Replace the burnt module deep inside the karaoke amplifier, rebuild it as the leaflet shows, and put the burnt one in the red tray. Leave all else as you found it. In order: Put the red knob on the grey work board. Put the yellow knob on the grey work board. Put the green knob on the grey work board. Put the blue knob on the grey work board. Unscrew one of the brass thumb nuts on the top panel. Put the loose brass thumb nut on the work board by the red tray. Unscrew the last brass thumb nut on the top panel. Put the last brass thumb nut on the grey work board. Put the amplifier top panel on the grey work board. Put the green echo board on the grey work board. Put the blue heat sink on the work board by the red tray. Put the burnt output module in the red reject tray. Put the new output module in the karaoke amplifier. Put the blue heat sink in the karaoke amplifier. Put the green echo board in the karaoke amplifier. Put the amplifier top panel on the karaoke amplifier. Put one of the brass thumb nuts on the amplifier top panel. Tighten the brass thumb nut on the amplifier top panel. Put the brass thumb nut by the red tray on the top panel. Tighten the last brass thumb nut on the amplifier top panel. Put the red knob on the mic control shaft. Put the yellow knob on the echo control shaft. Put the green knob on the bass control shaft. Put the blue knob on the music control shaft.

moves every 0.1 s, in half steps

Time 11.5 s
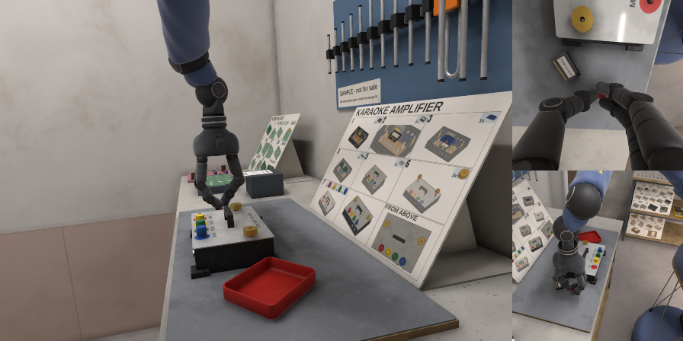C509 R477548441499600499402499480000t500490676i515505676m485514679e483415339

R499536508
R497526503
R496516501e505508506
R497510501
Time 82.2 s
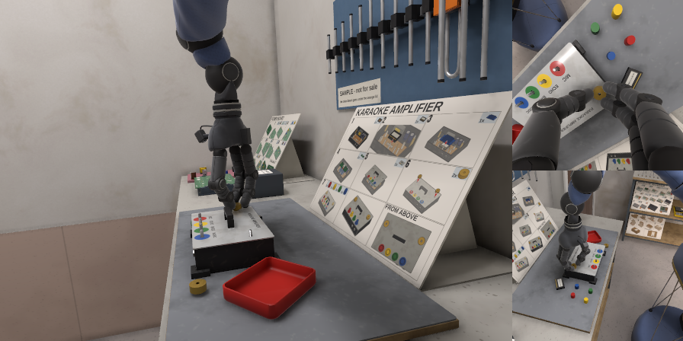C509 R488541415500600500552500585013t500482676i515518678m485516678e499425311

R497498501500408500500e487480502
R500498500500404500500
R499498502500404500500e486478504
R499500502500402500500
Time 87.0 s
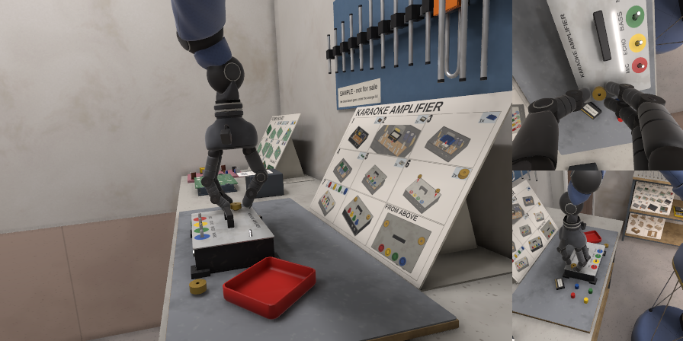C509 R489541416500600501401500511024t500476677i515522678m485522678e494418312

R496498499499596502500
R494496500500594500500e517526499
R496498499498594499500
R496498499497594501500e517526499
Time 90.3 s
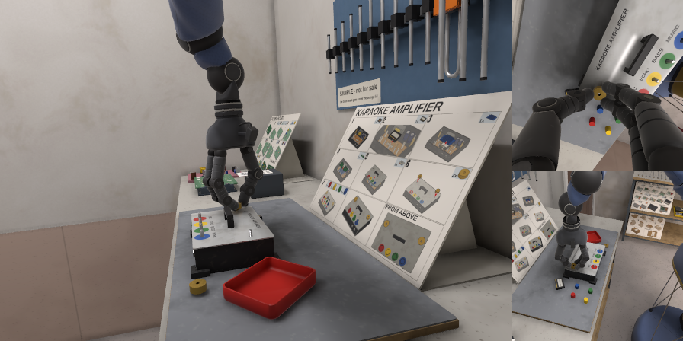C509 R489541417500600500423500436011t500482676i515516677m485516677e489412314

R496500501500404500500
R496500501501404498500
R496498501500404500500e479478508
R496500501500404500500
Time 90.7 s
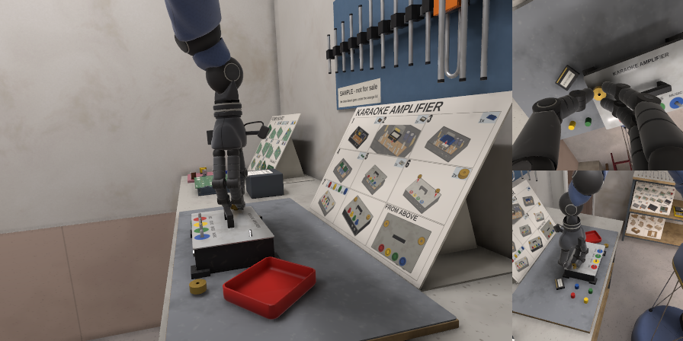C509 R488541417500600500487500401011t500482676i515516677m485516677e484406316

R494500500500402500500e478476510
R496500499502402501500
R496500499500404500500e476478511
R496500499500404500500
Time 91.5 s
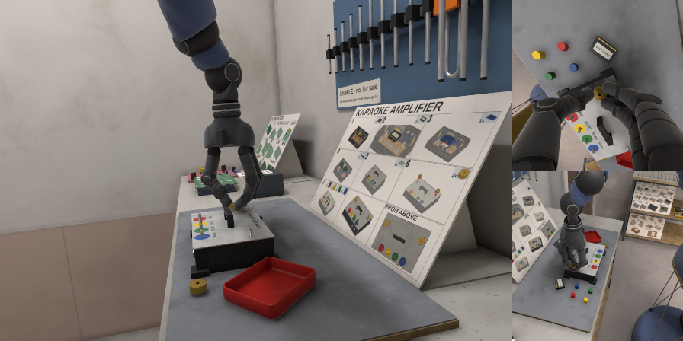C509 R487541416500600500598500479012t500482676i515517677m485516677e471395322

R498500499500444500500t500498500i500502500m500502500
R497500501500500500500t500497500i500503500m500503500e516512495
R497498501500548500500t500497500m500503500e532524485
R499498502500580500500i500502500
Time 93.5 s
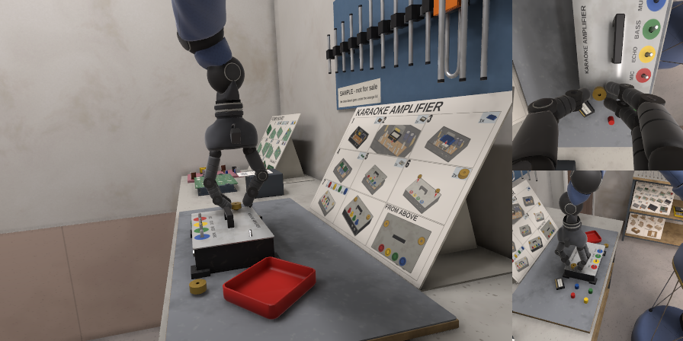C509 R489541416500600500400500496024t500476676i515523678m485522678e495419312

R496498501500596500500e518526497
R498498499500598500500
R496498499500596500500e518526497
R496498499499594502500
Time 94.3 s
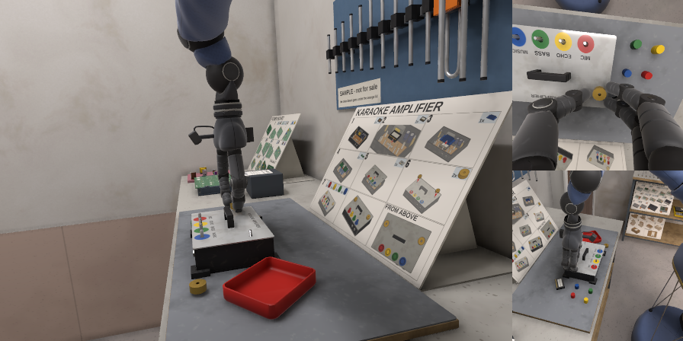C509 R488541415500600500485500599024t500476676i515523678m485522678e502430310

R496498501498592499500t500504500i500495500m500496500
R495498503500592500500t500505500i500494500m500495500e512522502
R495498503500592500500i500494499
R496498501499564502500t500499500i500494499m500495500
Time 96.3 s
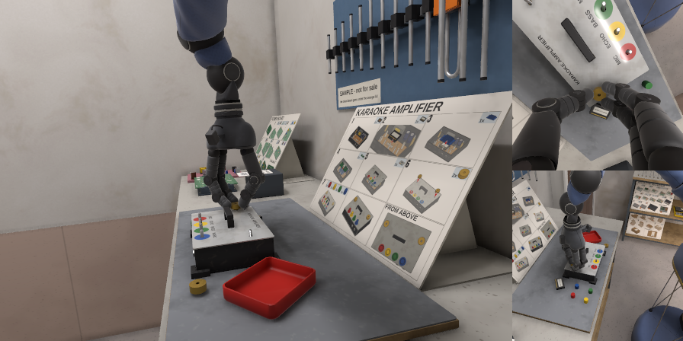C509 R489541416500600500411500546012t500482676i515516678m485516678e497422312

R499498504500404500500
R497498503501402498500
R497498503501402498500e482478505
R497498503500404500500
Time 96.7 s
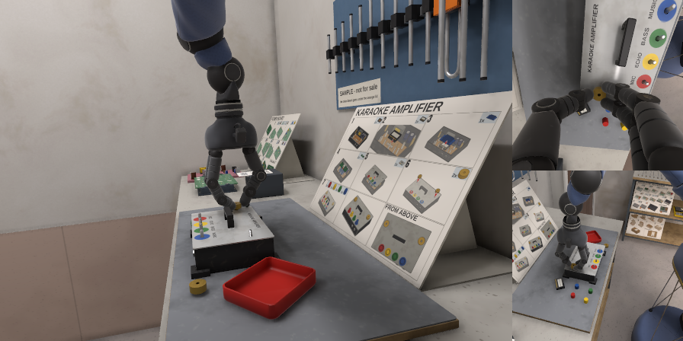C509 R489541416500600500406500465012t500482676i515516678m485516677e493417313

R495498503500404500500e481478507
R495498503501404498500
R495498503501404498500e481476507
R495498503500402500500
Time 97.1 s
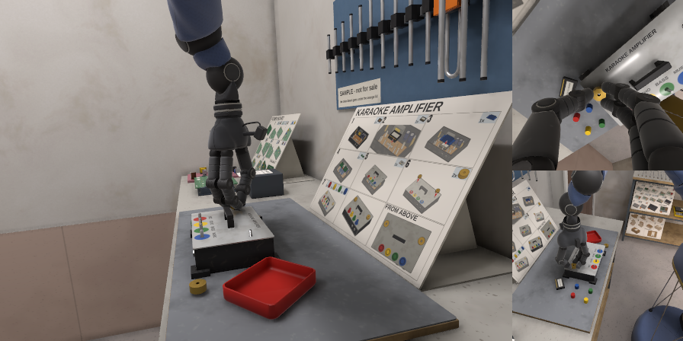C509 R489541417500600500455500411012t500482676i515516678m485516677e488411315

R496498501500402500500e481478509
R496498501500404500500
R494498500500404500500e479478508
R494498500502404501500
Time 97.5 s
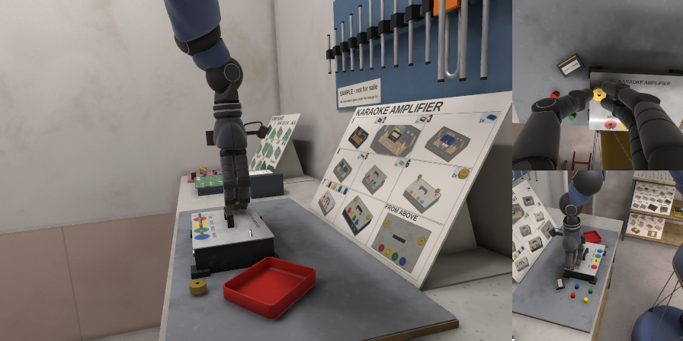C509 R488541417500600500519500402012t500482676i515516678m485516677e483405317

R494498498502404501500e476476509
R494498498500402500500
R494500498500402500500
R496500499500404500500t500505498i500495498m500497499e473480512
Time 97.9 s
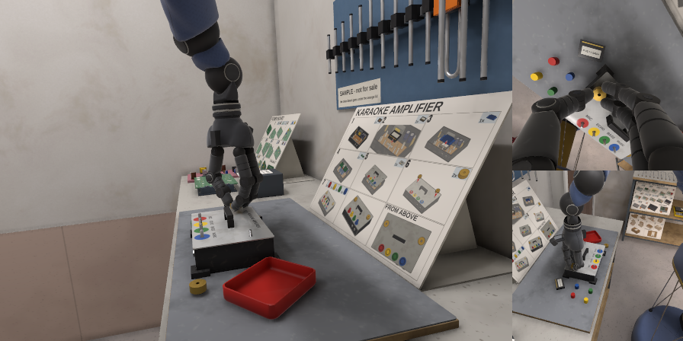C509 R488541417500600500581500441012t500482676i515516678m485516677e477399319

R497498497500404500500t500502500i500498500m500499500
R496500499500410500500t500499500i500501500m500501500
R496500499500454500500t500498500i500502500m500502500e504502501
R498500499500510500500t500496500i500503500m500503500
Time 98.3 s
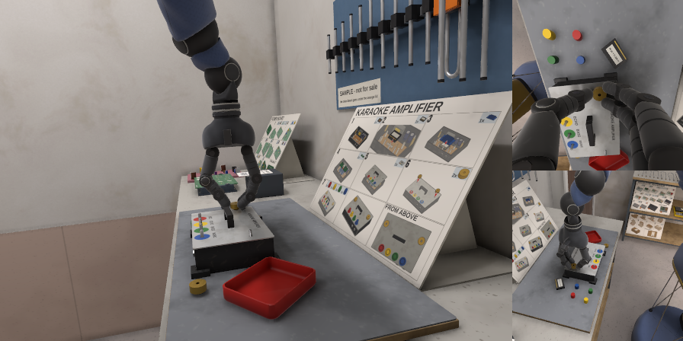C509 R487541416500600500600500504015t500480676i515518678m485518678e472396321

R499500502500556500500i500502500m500503500
R499498504500584500500t500499500i500502500
R497496503500596500500t500499500i500503500m500502500
R497496501500598500500m500502500e530528491
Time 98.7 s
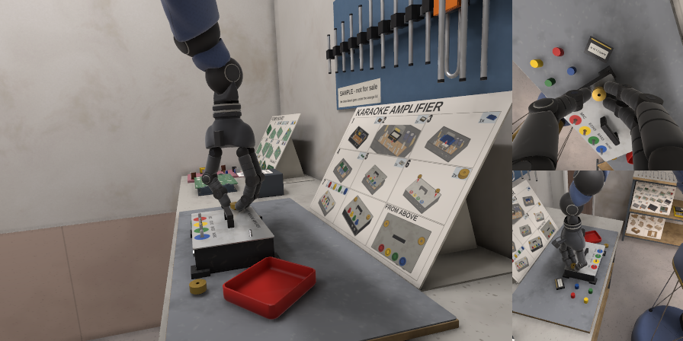C509 R488541416499600500591501458020t500478676i515520678m485520678e479401318

R499498502500596500500t500499500
R499498504500596500500
R501498503498598499500e527530494
R499498502498596499500
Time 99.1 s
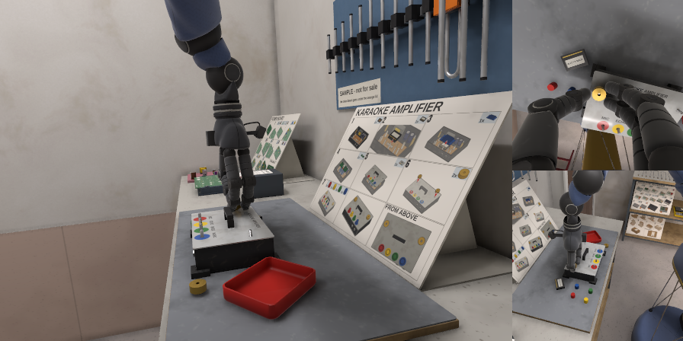C509 R488541417500600500529500404023t500477676i515522678m485522678e485407316

R499498502500596500500
R500498500500598500500e525528493
R500498500498596499500
R497498501498596499500
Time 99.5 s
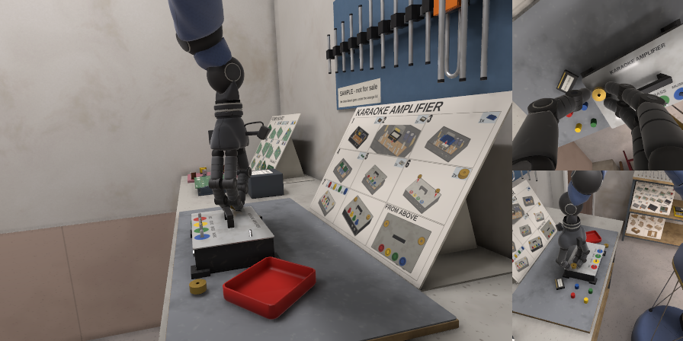C509 R488541417500600500457500410023t500477676i515522678m485522678e490413314

R500498500500598500500e523528495
R501498498500596500500
R499498497500596500500t500499501
R496498499500596500500e520528496
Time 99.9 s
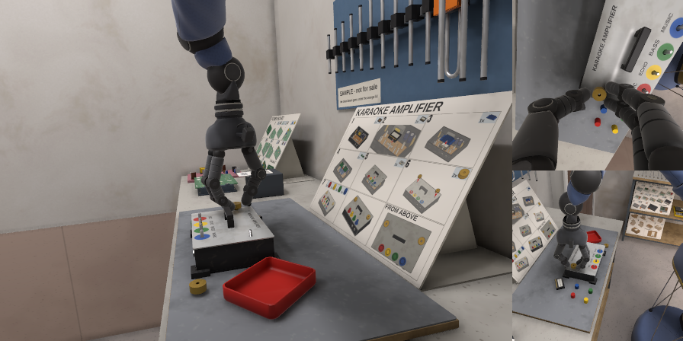C509 R489541416500600501411500455023t500477676i515522678m485522678e495419312

R496498499498596499500
R498496499498598499500e517526499
R498498499500598500500
R497500497500596500500e516526495
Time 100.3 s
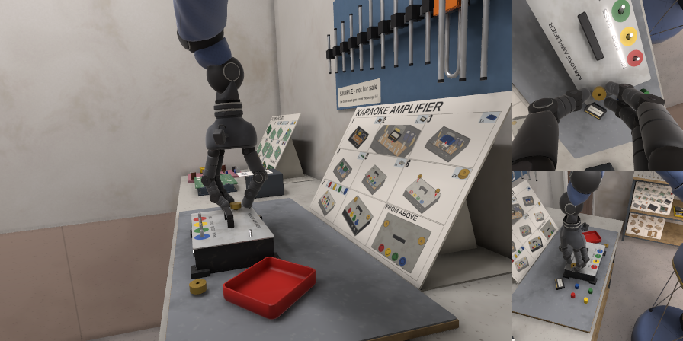C509 R489541416501600500407500537024t500476677i515522678m485522678e498424311

R496498499499594502500
R496498499499592502500e515524498
R496498501500592500500
R494498500500592500500
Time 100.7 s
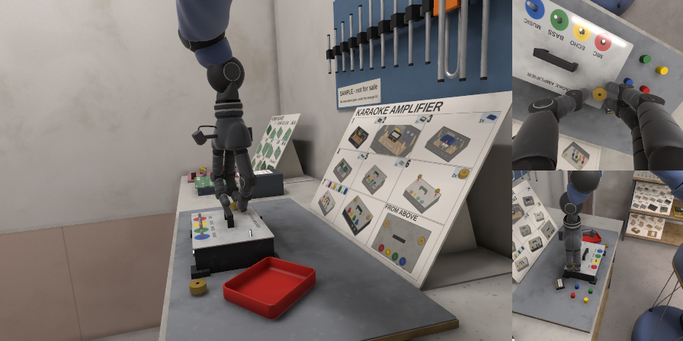C509 R489541415500600500455500589024t500476677i515522678m485522678e501429311

R494498500500592500500e513524500
R496498501498594499500
R496496501500594500500t500506500i500494500m500496501e512522502
R496498501500592500500
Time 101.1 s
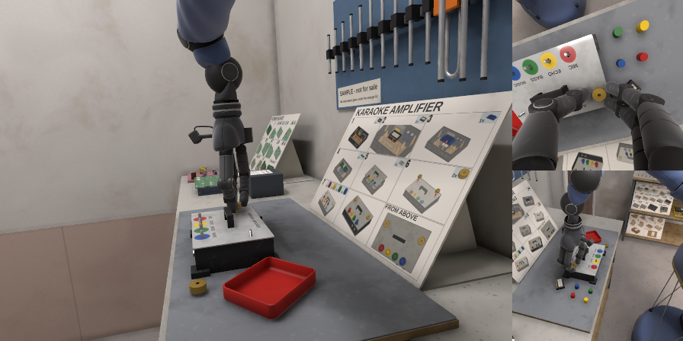C509 R488541415500600500525500597022t500477677i515521678m485522678e504433311

R496498501500588500500t500506500i500494500m500495500e511520499
R497498501500556500500t500501499i500500499m500494499
R497498501500520500500t500504498i500497498m500496498
Rt500507497i500494498m500496498
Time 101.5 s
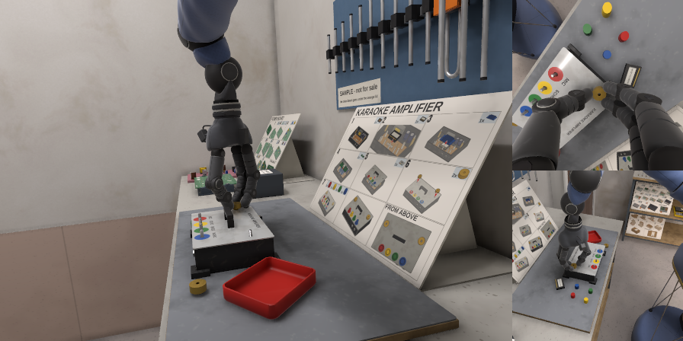C509 R488541415500600500563500578015t500480677i515518678m485517678e505436311

Rt500508497
R497496501500494500500
R497496501500464500500
R500498500500428500500t500506498e494488500
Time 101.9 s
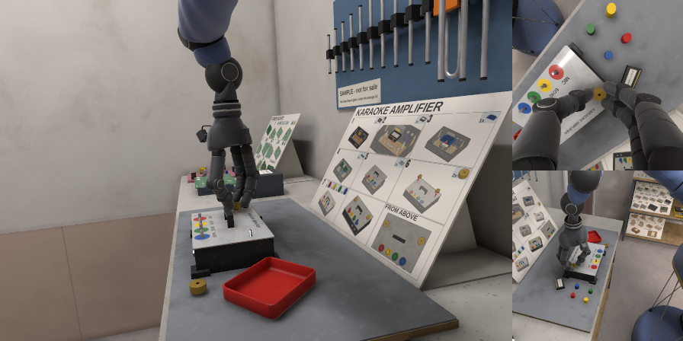C509 R488541415500600500554500584013t500481676i515517678m485517678e505436311

R500498500500410500500t500507498i500494498
R500496500501408498500t500508497m500496499
R499498502501408498500t500509497i500493498m500495499e489482501
R499498502500408500500i500493497
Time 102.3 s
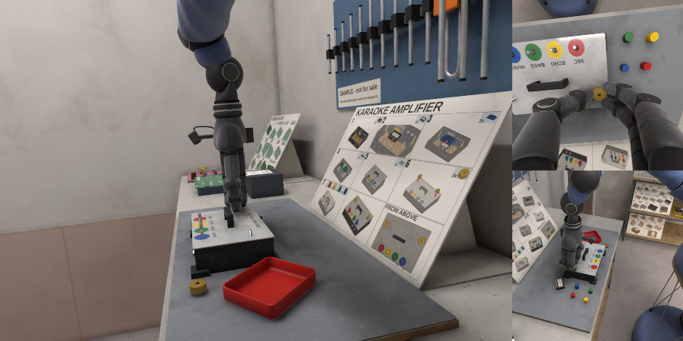C509 R488541415500600500487500599013t500482676i515517678m485516678e503431310

R499496502500408500500e489480503
R499498502500406500500
R497498501501406498500
R497498501501406498500e486480504
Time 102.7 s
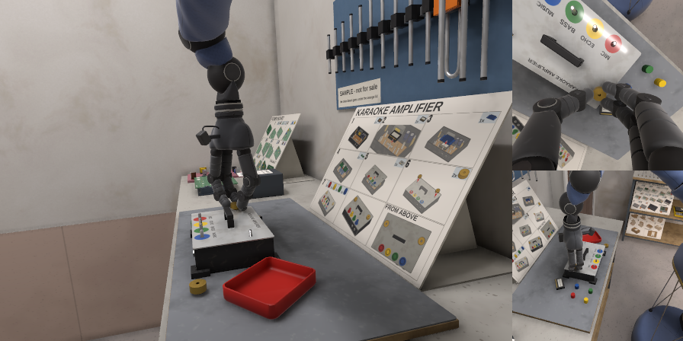C509 R489541416500600500431500572012t500482677i515517678m485516678e500427311

R497498503500404500500
R497498503500404500500e486480506
R497498503501404498500
R497498501501402498500
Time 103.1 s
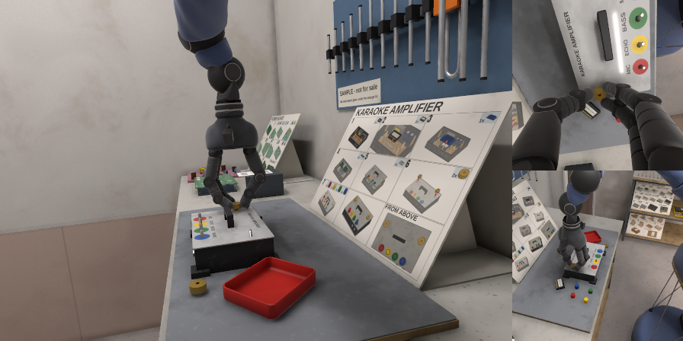C509 R489541416500600500400500507012t500482677i515517678m485516678e496421312

R497498503500402500500e483478507
R495498503500404500500
R495498503501404498500
R496498501501404498500e483476507
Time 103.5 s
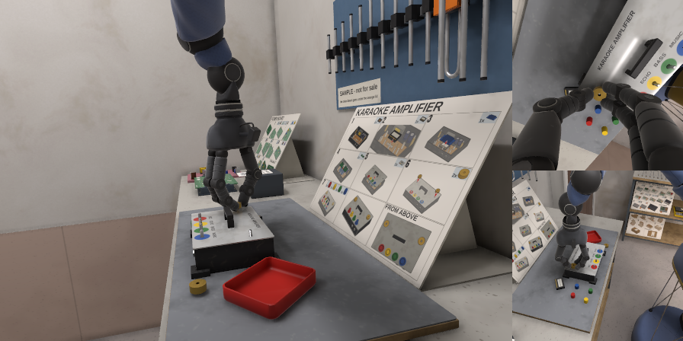C509 R489541417500600500428500430012t500482677i515517678m485516678e492416313

R496498501500404500500
R496498501500402500500e481478509
R496498501500402500500
R494498500501404498500e479476508
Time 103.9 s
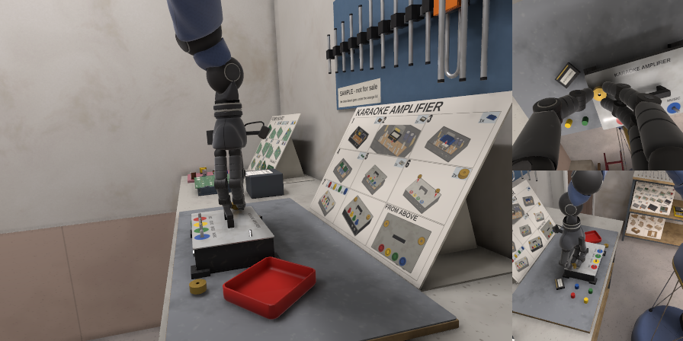C509 R488541417500600500486500401012t500482677i515517678m485516678e487410315

R496498499500404500500
R496498499500404500500e478478510
R496498499500404500500
R496498499500402500500e476476509
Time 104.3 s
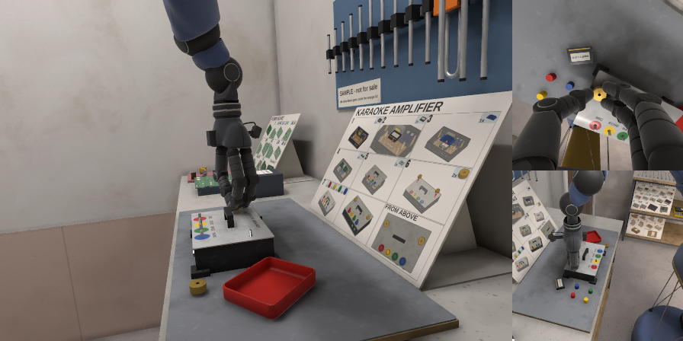C509 R488541417500600500556500417012t500482677i515517678m485516678e481404317

R496500499500402500500
R496498499502404501500t500506498i500496499m500497499e474476511
R497498497502404501500t500501500i500499500m500499500
R499498497501416498500t500499500i500501500m500501500
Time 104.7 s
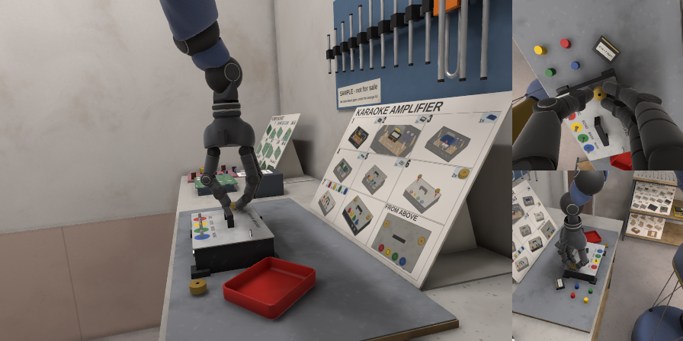C509 R487541416499600500599501487013t500482677i515518678m485516678e475398319

R498500499500466500500t500498500i500502500m500502500
R497500501500520500500t500497500i500503500m500504500e521518494
R499498504500562500500t500496500i500504500m500504500e550546480
R499498504500588500500i500503500
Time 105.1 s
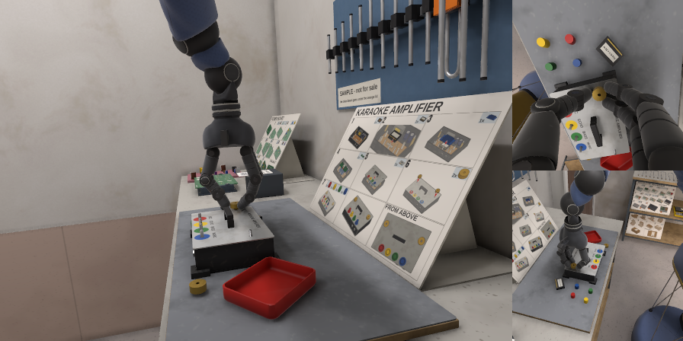C509 R487541416500600500598500481020t500478677i515521678m485520678e478401318

R499498502500596500500i500501500m500503500
R497496503498598499500
R497498503498598499500e528528496
R499498504500596500500
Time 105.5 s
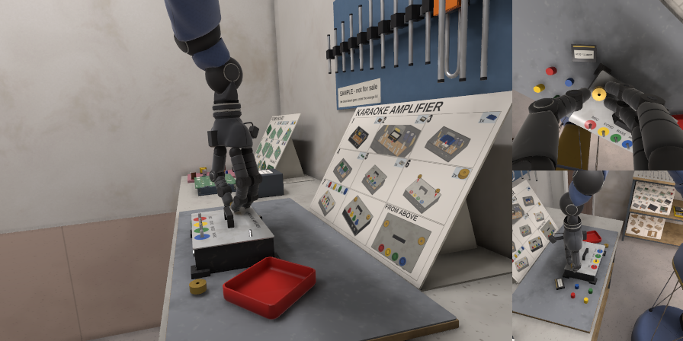C509 R488541417500600500559500419024t500476677i515522678m485522678e486408315

R501498503500596500500i500501500
R502498501500596500500e523528495
R500498500500596500500
R497496501498598499500
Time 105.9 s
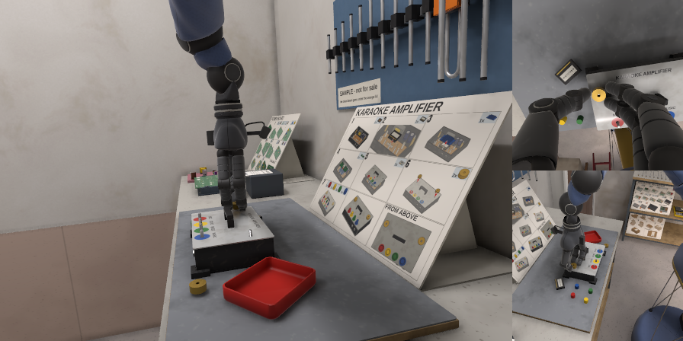C509 R488541417500600501498501400024t500476677i515523678m485523678e491414313

R497498501498598499500e521528498
R500500500500596500500
R500498500500596500500e519526493
R499498497498592499500
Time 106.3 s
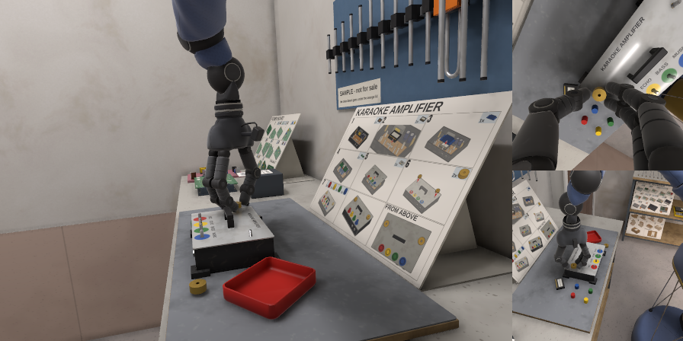C509 R489541417500600501424500435024t500476677i515523678m485523678e495420312

R498496499498586499500e506510500
R498498499500588500500e507508498
R496498499500592500500
R497498497500594500500e518526495
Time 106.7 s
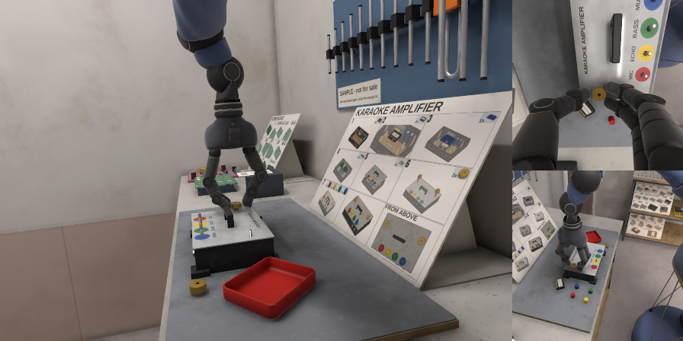C509 R489541416500600500400500498024t500476677i515523678m485523678e497422312

R499500497500594500500
R496498499500594500500e515524498
R496498499499594502500
R496496501500592500500
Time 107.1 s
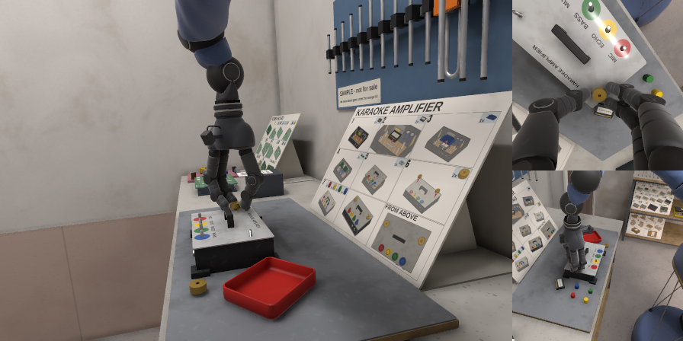C509 R489541416500600500419500558024t500476677i515523678m485523678e501428311

R496498499498592499500e513522500
R496498501499592502500
R496498501500592500500e511522499
R496498501500592500500
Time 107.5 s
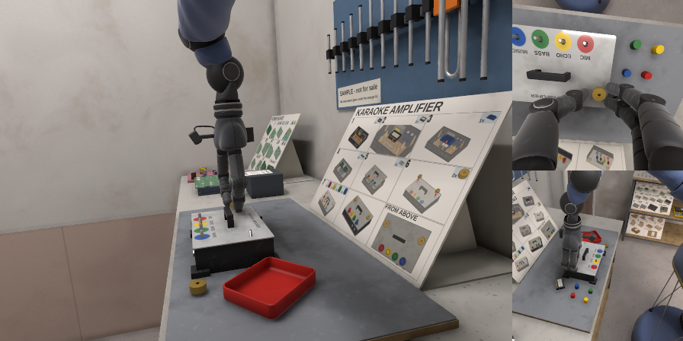C509 R488541415500600500485500599024t500476677i515523678m485523678e503432310

R494498500500592500500t500505500i500496500m500495500e513522500
R496498501500592500500t500506500i500495500
R495496503500592500500t500506500i500495500m500495500e510522501
R497500501499564502500t500501500i500495500m500495500
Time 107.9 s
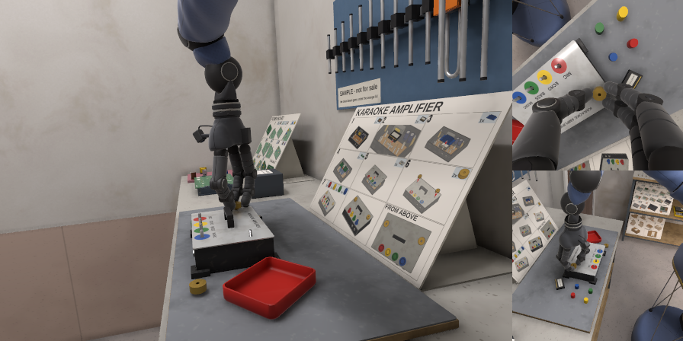C509 R488541415500600500554500584016t500480677i515519678m485519678e505436310

R497498501500526500500t500504498i500499499m500498499
Rt500507497i500497498m500496498
Rt500511496i500495498m500495498
Ri500494498m500494498
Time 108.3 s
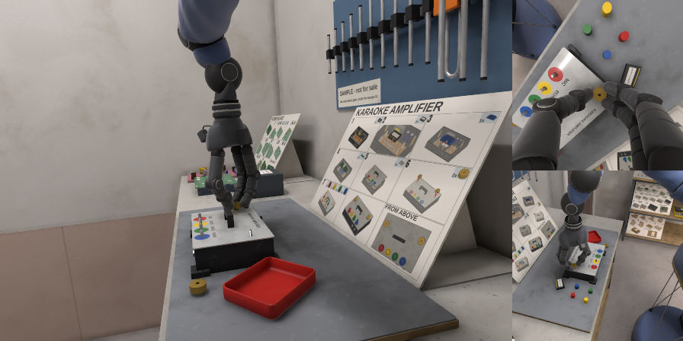C509 R488541415500600500563500578014t500481677i515518678m485517678e506437310

R497496501500472500500
R499496502500432500500e494486500
R499496502500412500500
R499496502500408500500
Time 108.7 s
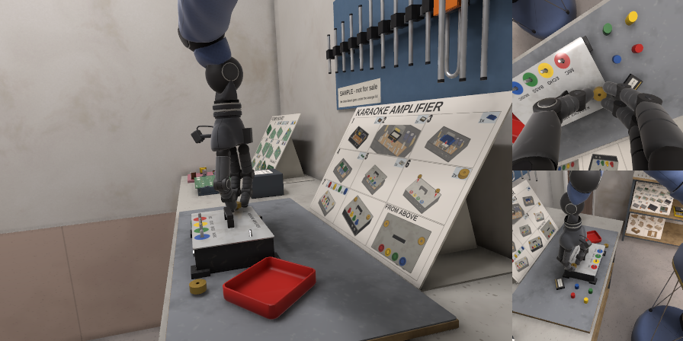C509 R488541415500600500526500597013t500482677i515518678m485517678e505435310

R499496502500408500500e491482501
R499496502501406498500
R499496502501406498500e489482501
R499498502500408500500
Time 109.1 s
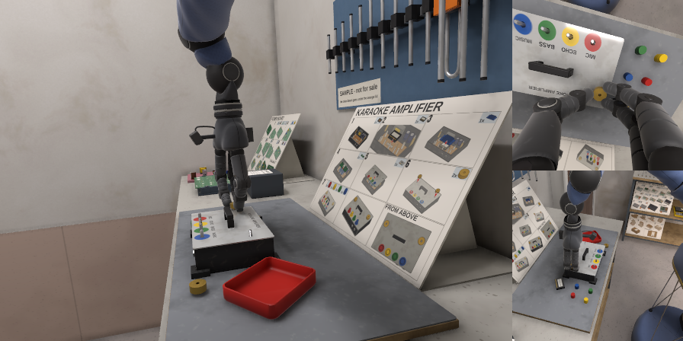C509 R488541415500600500464500593013t500482677i515518678m485517678e502430311

R499498504500408500500e489482503
R497496503501406498500
R497496503501404498500e487480502
R497496503500404500500
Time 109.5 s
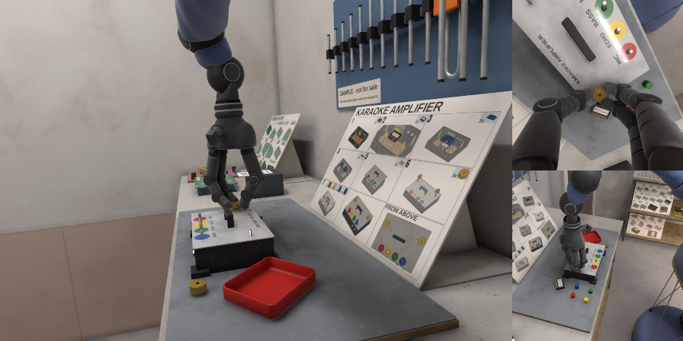C509 R489541416500600500407500538013t500482677i515518678m485517678e499425311

R497498503500404500500e488480505
R497498501500402500500
R496496501501402498500e484478503
R495498503501404498500
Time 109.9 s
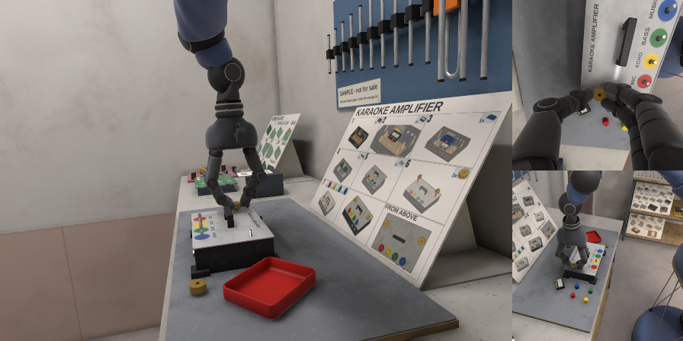C509 R489541417500600500406500465013t500482677i515518678m485517678e495420312

R496498501500404500500e483478507
R496496501500404500500
R496498501500404500500
R496498501500402500500e481478507
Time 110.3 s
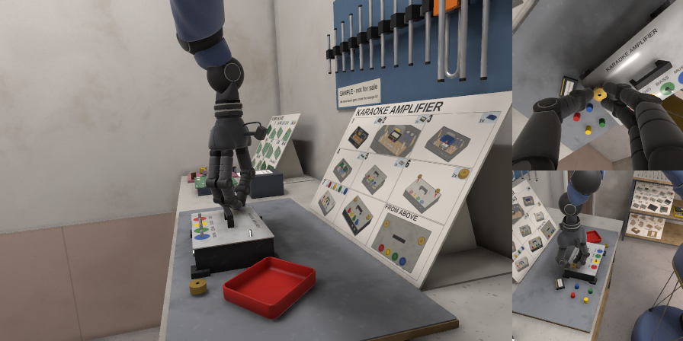C509 R488541417500600500455500411013t500482677i515518678m485517678e491415314

R494498500500402500500
R494498498501404498500
R496498499501404498500e479476506
R496498499500404500500
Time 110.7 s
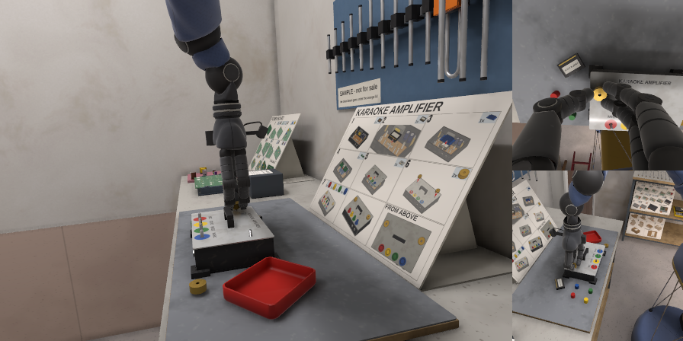C509 R488541417500600500519500402013t500482677i515518678m485517678e486409316

R496498499500404500500e479476508
R496498499500404500500
R496498499500402500500e476476509
R497498497500402500500
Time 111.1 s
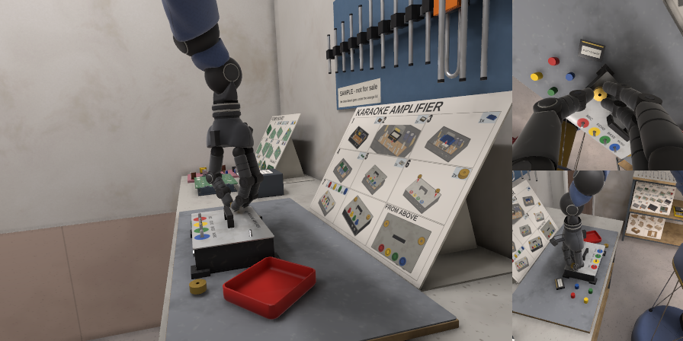C509 R487541417500600500586500449013t500482677i515518678m485517678e480403318

R499498497500404500500e474476511
R498498499500408500500
R498496499500442500500
R498496499502480501500
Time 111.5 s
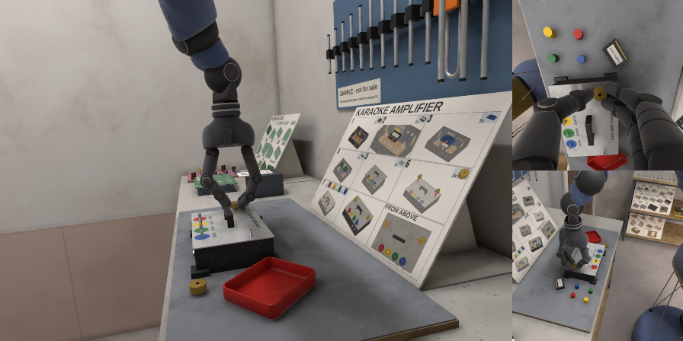C509 R487541416500600499600500508013t500482677i515518678m485517678e475398320

R497494501
R497490501500500500500
hold
hold
